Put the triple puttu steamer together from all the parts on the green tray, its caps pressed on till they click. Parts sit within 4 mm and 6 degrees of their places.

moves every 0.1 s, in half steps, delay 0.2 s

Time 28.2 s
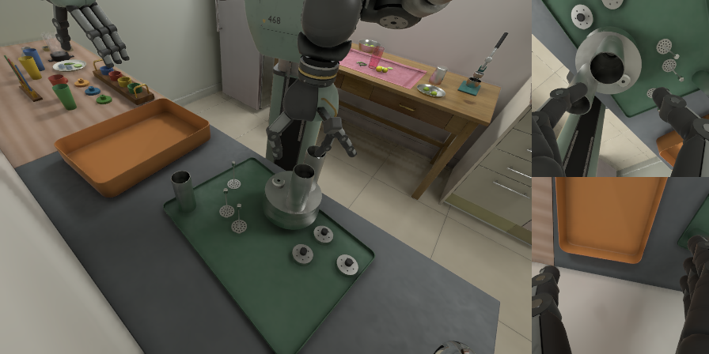C546 R406556399500600499592500462126t500425645i523574647m500574647r477574647e409467474 L520577345500600501401500483068t500543645i523398630m500458646r477397629e589481350

L398522521500492500500i500498498e395518504
L400526520499492502500
L403528519499492502500i500496497
L403532519499492502500
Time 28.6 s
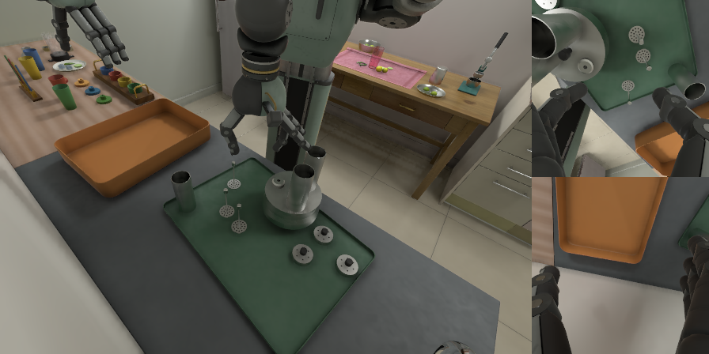C546 R406556399500600500592500462126t500425645i523574647m500574647r477574647e410467474 L500580349501600501402501479068t500544645i523400632m500458646r477398629e570483351

L401536519499494502500i500497497
L406540518499494502500i500499499
L410548518499494502500
L425554514499494502500
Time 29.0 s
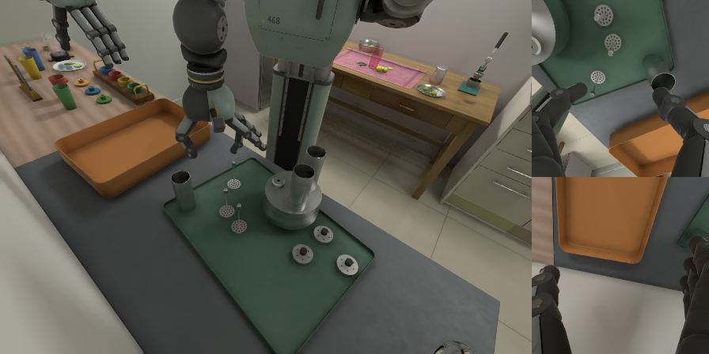C546 R406556399500600499592500462126t500425645i523574647m500574647r477574647e410467474 L478587353501600501404501473068t500544645i523397629m500458646r477398629e548490355

L443556509
L469552506499498502500
L490544502
L501524503
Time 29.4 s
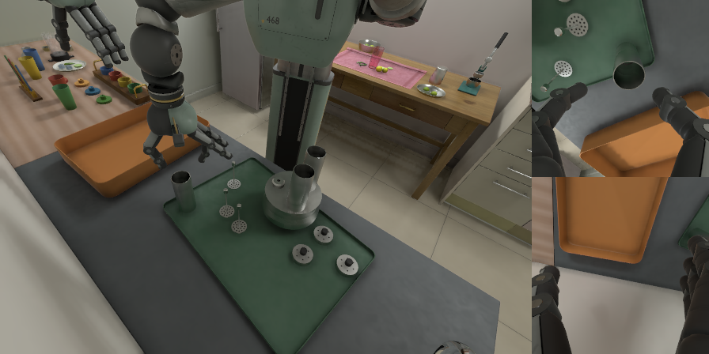C546 R406556399500600499592500462126t500425645i523574647m500574647r477574647e410467474 L460599357501600502405501469068t500544645i523397629m500458646r477398629e531501362

L504506502
hold
hold
L504514502t500498500m500502500
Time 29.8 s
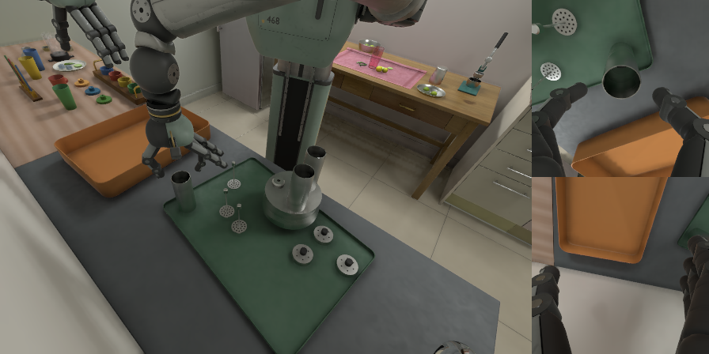C546 R406556399500600499592500462126t500425645i523574647m500574647r477574647e410467474 L458606357500600501405501469068t500544645i523397629m500458646r477398629e528505363

L504530500498498499500t500495500m500505500
L502536501t500491500m500509500
L502532501t500489500m500511500
L504522502t500488500m500512500
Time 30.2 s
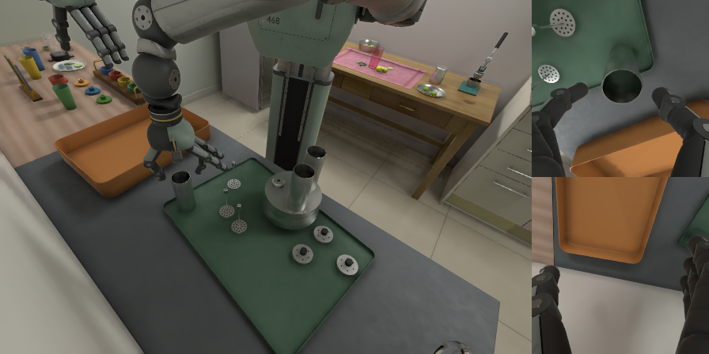C546 R406556399500600499592500462126t500425645i523574647m500574647r477574647e410467474 L458610357501600501405501468063t500541645i523397629m500461646r477398629e527508363

L504510502t500499500m500501500
L504502502t500495500i500502502m500507499r500501501
Lt500490498i500506505m500516496r500504503
Lt500483495m500525492r500507505
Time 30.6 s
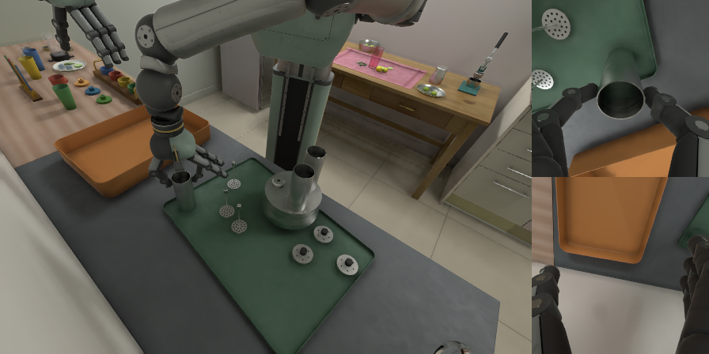C546 R406556399500600499592500462126t500425645i523574647m500574647r477574647e410467474 L458614357501600501405501468044t500532645i523397629m500470646r477398629e527510363

L502496501i500506505m500523493r500506505
L502482501t500483496i500506505m500524493r500506505
L504462502i500506505r500507505
L513438501500498500500i500507505m500524492
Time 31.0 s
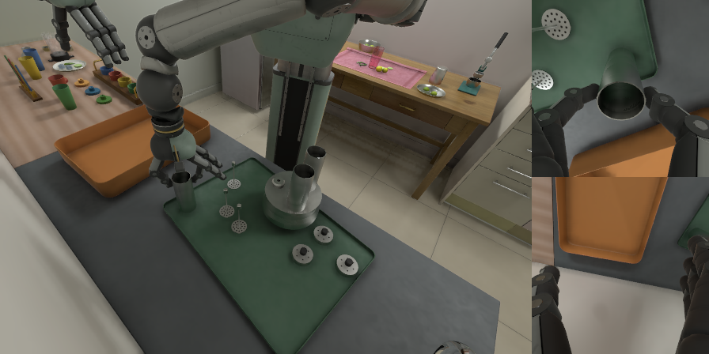C546 R406556399500600499592500462126t500425645i523574647m500574647r477574647e410467474 L458614357501600501405501468040t500530644i523403634m500472646r477403634e527511363

L522418504500494500500r500507504e525446494
L542410504500486500500r500507504e542440484
L561416506502480501500i500503502r500507504e560444475
L579426505502476501500r500507504
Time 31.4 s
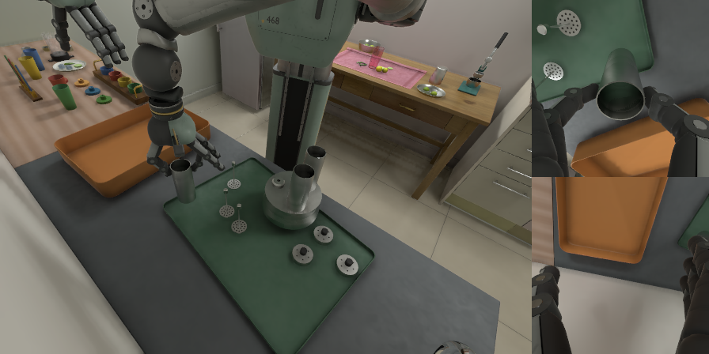C546 R406556399500600499592500462126t500425645i523574647m500574647r477574647e410467474 L460602357501600500406501466040t500530645i523410640m500472646r477411639e531502362

L592438507500472500500e583450472
L600452508501468498500r500504502e585452477
L603462510501466498500e590466477
L607470512501466498500e596476478
